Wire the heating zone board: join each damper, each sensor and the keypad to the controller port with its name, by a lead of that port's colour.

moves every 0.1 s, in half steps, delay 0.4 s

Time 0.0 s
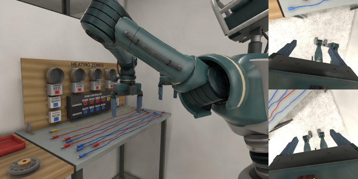C507 R555545496500600501584499555110e630493502 L497549423500600501583500555110e486475351

hold
R500494500 L500496500
R500482500e500482500 L500482500e500482500
R500466500e500466500 L500466500e500464500
R500454500e500456500 L500454500e500456500
R500448500e500454498 L500448500e502456498
R500454500e500456498 L500454500e502458498
R500462498e500462500 L500462500e500462500
R500464500e500464500 L500464500e500462500
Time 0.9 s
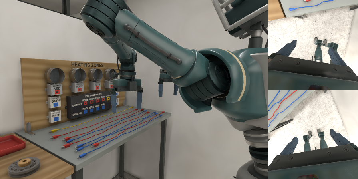C507 R555540496500600501584499555110e630489502 L497543423500600501583500555110e486471351

R500464500e500462500 L500462500e500462500
R500468500e500464500 L500466500e498462502
R500478500e500470502 L500478500e496468503
R500492500
hold
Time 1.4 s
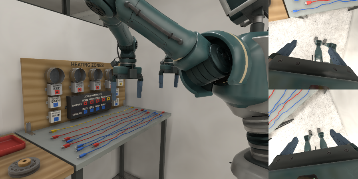C507 R555528496500600500584499555110e630478502 L497531423500600501583500555110e486460350

hold
hold
hold
R503510508505498503460
R505520515512496508460
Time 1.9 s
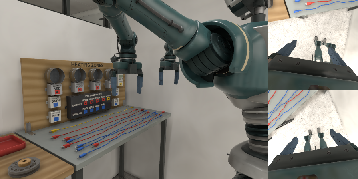C507 R555524496501600500584499555110e630472502 L497528423500600501583500555110e486453351

R508530523519494513460
R511534527523494516460
R511534527523494518460
R508532525524492520460
R508532525524492520460
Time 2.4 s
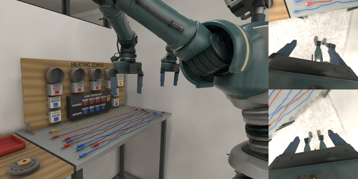C507 R556527498496600506582499557094e632473503 L497527423500600501583500555110e486453351

R508530523523492518461
R508530523523492518500
R506530525524492520500
R506530525524492520500
R508532523522492521500
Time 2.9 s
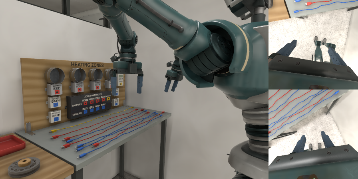C507 R559536505478593528578500562049e643477505 L497527423500600501583500555110e486453351

R509526519517494517500
R509520515513496514500
R504514511510498508500
R501508508505498505500
R501504504
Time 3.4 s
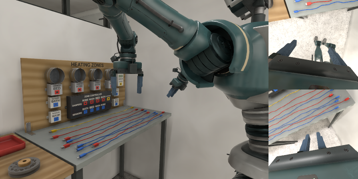C507 R561545512458579545573500569023e655485506 L497527423500600501583500555110e486453351

hold
hold
hold
hold
hold
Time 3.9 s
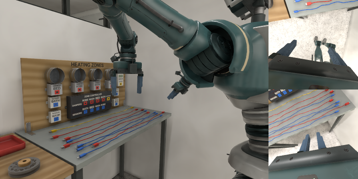C507 R562547514453574548572501570023e658488506 L497527423500600501583500555110e486453351

L498500500500500502500
L494502499501502504500
L487504498501504508500
L482506499502506510500
L478506500504508511500e503496495
L473506499505510515500e505494493
L469504497503510520500e507492493
L465504498504512522500e507494493
L461504499504516524500e507494491
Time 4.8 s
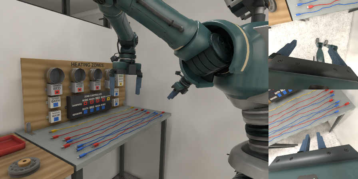C507 R562547514453574548572500570023e658488506 L494528423493600502585505552110e486453350

L459502499504518526500e506494489
L457500499505520528500e506494489
L458496501505524528500e508494486
L460494503503526530500e510490486
L462490503504528532500e510494486
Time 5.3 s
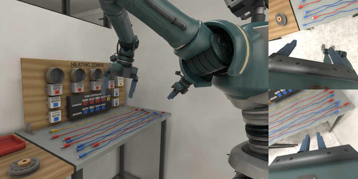C507 R562547514453574548572500570023e658488506 L484530422474596508589520542110e488451347

L466488504504532534500e511494482
L469486507502534534500e509494482
L475482508502536534500e511494482
L482480511502538534500e512496478
L490480514502542534500e512498476
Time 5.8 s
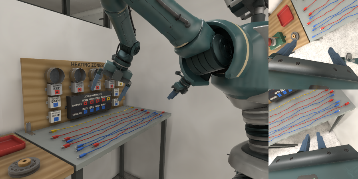C507 R562547514453574548572501570023e658488506 L474528423454587519588541524110e490450344

L495478517502544534500e511504470
L502474524504546532500e508516462
L507470531507552531500e506530452
L513468538514556532500e501546445
L526468544516558534500e495564446
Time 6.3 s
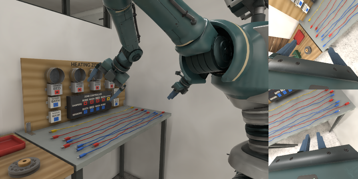C507 R562547514453574548572501570023e658488506 L468524426439568541573568495110e493449338

L541470548515562538500e492576453
L557474549513566542500e490582463
L575480548514566546500e486584476
L591488545513568553500e482584491
L607496542512570557500e479578506
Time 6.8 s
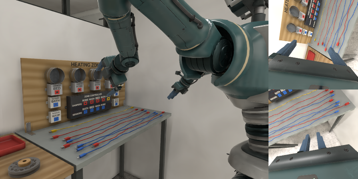C507 R562547514453574548572501570023e658488506 L473515436454541578534590473110e493463323

L618504536513570561500e476574516
L627514529513572565500
L629524520514572569500
L628534512513572573500e470554550
L624548503513572577500e470542560
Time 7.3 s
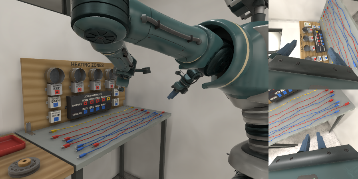C507 R562547514453574548572500570023e658487506 L494511447494520598477595479110e489481321

L612558493516570578500e473528566
L597568485516570580500e473516568
L576576481514568583500e476508571
L551580479514564583500e480496571
L527582479512562583500e484488572
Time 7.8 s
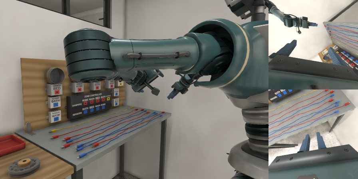C507 R562547514453574548572500570023e658487506 L529519451546523586423557527110e482497333

L503578481512560583500e487482567
L481574487510556581500e489474565
L464564492510554580500e493466562
L449552499507550578500e494462558
L436538503507544576500e501458555
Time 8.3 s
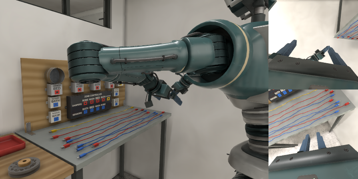C507 R562547514453574548572500570023e658487506 L547543446559562552445483582110e476497356

L426526509507540574500e505456550
L423512513506536570500e508456545
L424500517503532566500e507456539
L426490519503528562500e508458535
L430482518504524556500e511460529
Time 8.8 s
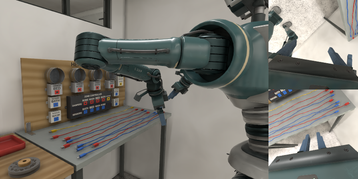C507 R562547514453574548572500570023e658487506 L536557445525589539507459591110e475489368

L436476519503522550500e510464521
L444474518502518544500e509468519
L452474514501514538500e511472518
L462474513502510532500e511474516
L469478509501508526500
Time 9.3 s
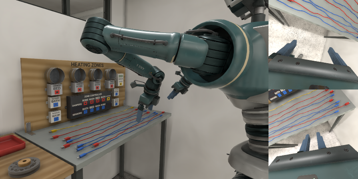C507 R562547514453574548572500570023e658488506 L515556450481589542555475580110e477477378

L479482508501506520500
L487490504500504512500
L492494503499502506500
hold
L500500500
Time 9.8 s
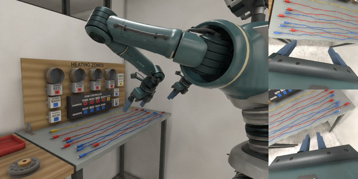C507 R562547514453574548572500570023e658488506 L503549454457577547570496571110e479470382

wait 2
B502500500
B508499502
B517498505
B527497507
B536496510
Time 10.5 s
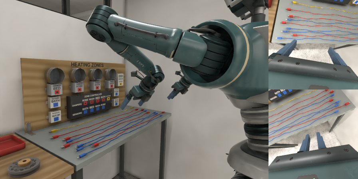C507 R562547514453574548572500570023e658488506 L501547455453574548572500570110e480469383

B544495512
B551495514
B556494515
B561494516
B565494517
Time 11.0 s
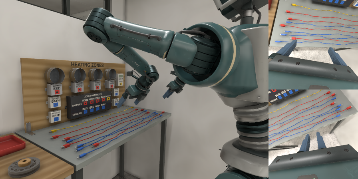C507 R554547522452574547570500571023e650488517 L494547462452574547570500571110e475469390

B566494518
B567493518
B566493518
B564493517
B560494516
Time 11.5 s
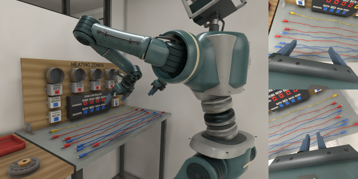C507 R531547547450574544566501575023e627488547 L475547483450574544566500575110e459469410

B556495515
B550495514
B542495511
B534496509
B526497507
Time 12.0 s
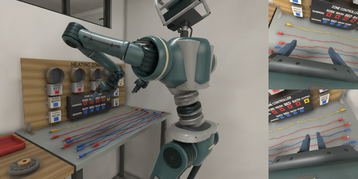C507 R500547576447575540560501580023e593488585 L448548508447575540560500580110e437469435

B517498505
B508499502
hold
hold
hold
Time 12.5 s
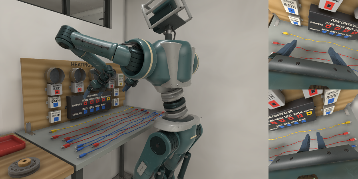C507 R483547589445575538557501582023e578488600 L434548520445575538557500582110e427469445

hold
R510508508500508500500 L496508489500492500460e495516493
R521514515500516498500 L493514473500484498460e491536483
R532522523500524498500 L491520459500476498460e491550481
R539526528498532498500 L489526451498468498460e489542486
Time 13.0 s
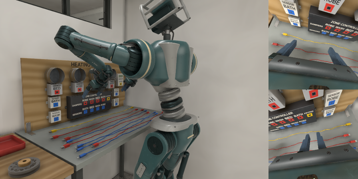C507 R483547590445574538557500582023e578488601 L434547520445574538557500582110e427469445

R542528529498536498500 L489528447498464498460e492532491
R540526530498534498500 L487526449500464498460e497522496
R539528526498534498500 L487526451500464498460
R537526526498536498500 L490524453500464498460
R535524524497534496500 L492522455500466498466
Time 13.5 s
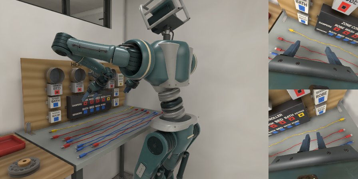C507 R490552595455576548573501568023e580491601 L432553510440576525539500592079e425479442

R535522524498534498500 L492522455500466498500
R536522522498536498500 L492522455499464496500
R536524522498536498500 L492522457499464496500
R534524522498534498500 L492524457500464498500
R536522522498534498500 L494524456500464498500
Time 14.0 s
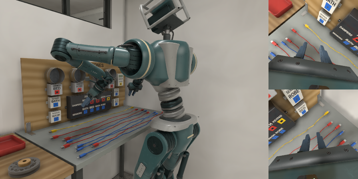C507 R500559602472577557590501544023e580494601 L429559499436577506509500600038e424483441

R536522520498534500500 L494522456500466498500
R536524520496536501500 L494522456502466498500
R536522520496536499500 L494522456502464498500
R536524520498534498500 L495522458502464498500
R534524520498534500500 L495524458502466498500
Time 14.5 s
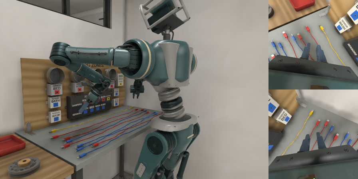C507 R510565608493579561599500511023e580498601 L427565486440579484475500597022e424488438

R536526520498534500500 L494526456502466498500
R538528522498534500500 L494528454502466498500
R536530522496534501500 L494530454502466498500
R536534522496536501500 L494534454502464498500e504508479
R534540520498532500500 L492538457502466498500
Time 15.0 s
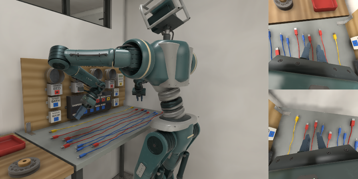C507 R520572613513580558597500478023e580502600 L425572474450580467444500583022e425492432

R528542520498522500500 L492542465500478500500
R519540515500510502500 L494542475500490500500
R510530510 L495530485e504520489
R505520505500500500500 L497518492e504518489
L498508498
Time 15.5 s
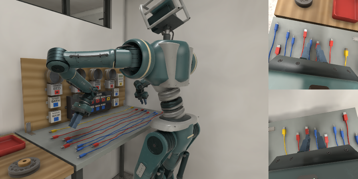C507 R530581619531582549585500447023e582506599 L423581462466582454420500560022e426495426

hold
hold
hold
R500500502
hold
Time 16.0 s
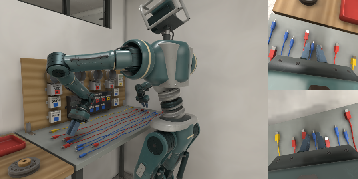C507 R533588622533582547582500443023e582509599 L422588458468582452417500556022e427500424

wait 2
R500510500 L498510498
R500520502 L498520498
R498530502 L498528498
R500532502 L498532500
R500526500 L500526500
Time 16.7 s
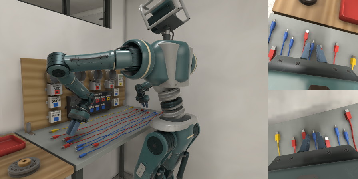C507 R533588622532582547583500444023e582509599 L422588458468582453417500556022e427500424

R500520500 L500518500
R500512500 L500512500
R500506500 L500508500
hold
R500502500 L500502500
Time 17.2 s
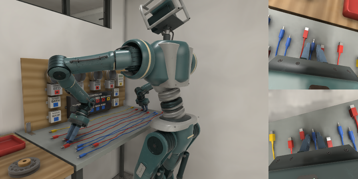C507 R533595623532582547583500444023e580512598 L421595458468582452417500556022e426503427

R500500500500500500476 L500502500500500500478
hold
hold
hold
hold
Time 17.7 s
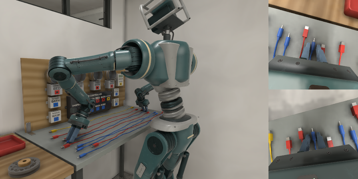C507 R533597623532582548583500444023e580513598 L421596458467582452417500556022e426504427

hold
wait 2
R495480497500498500500 L503480504
R492458491500496500500 L506458511500502500500
R490452490500484500500 L509442531500516500500
R488458488500472500500 L513440553500530500500
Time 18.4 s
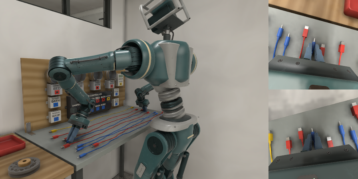C507 R533597623532582547583500444011e580513598 L421596458467582453418500557011e426504427

R486462488500466500500 L516454566500534500500
R481466485500464500500e515472505 L515472573500536500500
R477474482500464500500 L515486577500536500500
R474480478500464498500 L515494577500536500500
R474486478500464500500 L513498573500536500500
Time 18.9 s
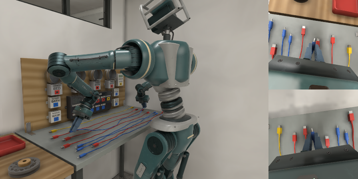C507 R530585620523582553592500460011e584507599 L425583468459582460429500571011e425499430

R470492479500464500500 L513498573500536500500e500496557
R465496486500466500500 L514498571500536500500e501494555
R462500492500464500500 L514498571502536500500e504498548
R461502499500464500500 L514500569502536498500e506496544
R462502503500464502500 L514498571500536500500e506496544
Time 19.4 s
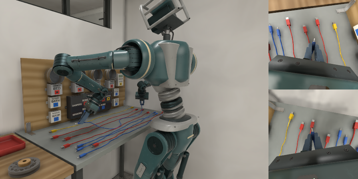C507 R524580615505582557600500491011e586503600 L428581487449582474454500589011e424499443

R463504507500464500500 L516498570500536500500e508496543
R463504510500464500500 L516498570500536500500
R463504510498466500500 L516498570500536500500
R466504512500466500500 L516498570502536500500
R464504512500464502500 L517498572502536500500
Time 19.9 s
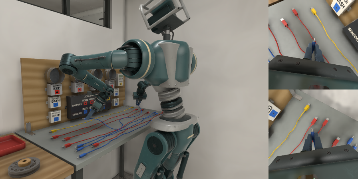C507 R512581614484582555596499528011e586502600 L433580509443582495491500600011e426498459

R464506512500464502500 L517498574500536500500
R464506514500464500500 L520498578500538500500
R462508515500464500500 L520498578500536500500
R460508515500464500500 L520500582502536500500
R458506517500466500500 L517502586502534498500
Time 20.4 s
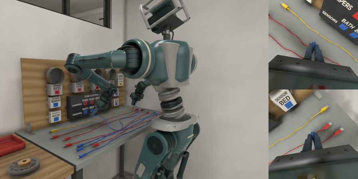C507 R503582617468582547583500556011e586501600 L437580526444582513522500598011e428497467

R446508528500476500500 L501512589500526500500
R433510536500484500500 L486520586500516500500
R435510538 L469520568500508500500
R447506534 L459514546
R463502523 L466506526502500500500
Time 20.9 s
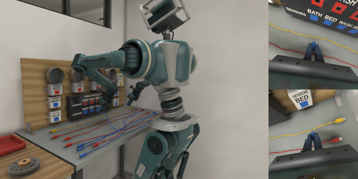C507 R490584623454582534559500581011e578499600 L442581552451582531554500584011e434497480

R476500514 L476502514
R487500508 L487500508
L494500503
R498502500 L498500500
hold
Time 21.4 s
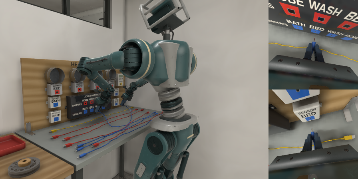C507 R477586630453582532556500583011e566501598 L434584564453582533557500582011e437500485

R500500500
hold
hold
hold
R495500505 L496500503498500498500
R489500508498500498500e483494495 L493500505
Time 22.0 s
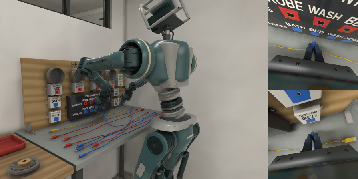C507 R476586631453582532557500583011e564501598 L433584564453582533557500582011e437500485

R488500510 L493498505500500498500
R486500511497500496500 L492500503499500496500
R488502510 L491500506497500496500
R486500511500500498500 L493500505
R490500510500500498500 L495500505
R491500506 L494500503500500498500
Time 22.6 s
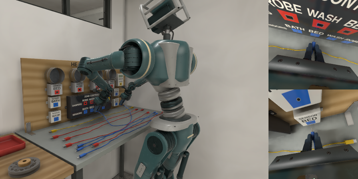C507 R474586633454583531556500583011e561501597 L432584565454582532557500582011e438500486

R490500504 L494500503
R493500505 L492500503
R491500506 L491500506500500502500
R489500508 L489500508
hold
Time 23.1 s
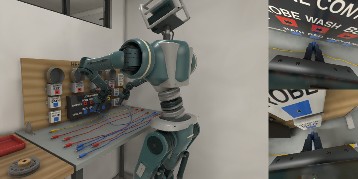C507 R471586635456584530556500583011e557503595 L430584567456584531557500582011e438500486

hold
hold
hold
R489502508500500502500 L491502508
R484504513503500504500 L484502513502500502500
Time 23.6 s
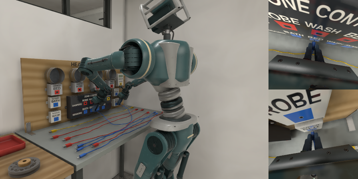C507 R469586636456585530556500583011e554504594 L428584567455584531557500582011e439500487

R482504513 L482502513
R478502516 L480502516
R477502518503498506500 L479502518503498504500
R477502518503496508500
R477502518503502506500 L484504513503504504500
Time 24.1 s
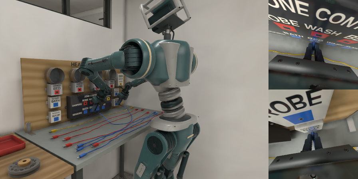C507 R469586637456584530556500583011e553505594 L427584568455584531557500582011e439501487

R476502516505508505500 L484504513505508503500
hold
R482504513503498506500 L484504513502500502500
hold
L484502513503500504500
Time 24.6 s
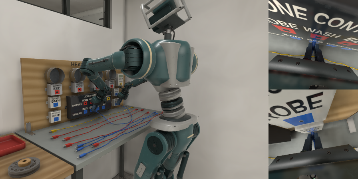C507 R468586637456585530556500583011e552507593 L426584569455583531557500582011e440502488

L484502513503500504500
hold
hold
R490502510503500504500 L490502510502500500500
R495500505500500502500 L495500505500500498500
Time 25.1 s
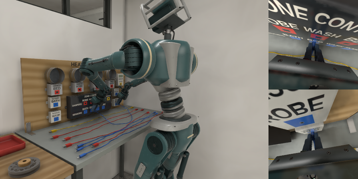C507 R468586637456585530557500582011e552506593 L426584569454583532557500582011e439501488

R498500502 L498500502
R500500500500500500500 L500500502
L500498500500502500500
hold
hold
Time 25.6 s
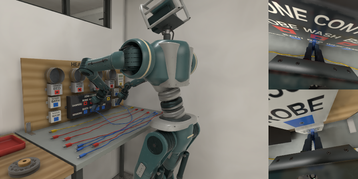C507 R468586637456585530556500583011e553505594 L426584569455584531557500582011e439501487

L502500502
hold
R502500500
hold
hold
R502500500500500500513 L502500500500500500514
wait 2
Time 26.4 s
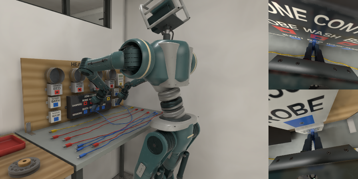C507 R468586637456585530556500583011e553505593 L426584569455584531557500582011e439501487

hold
R500500500 L498500500
hold
R507492495 L507492495
R520478486 L520478486
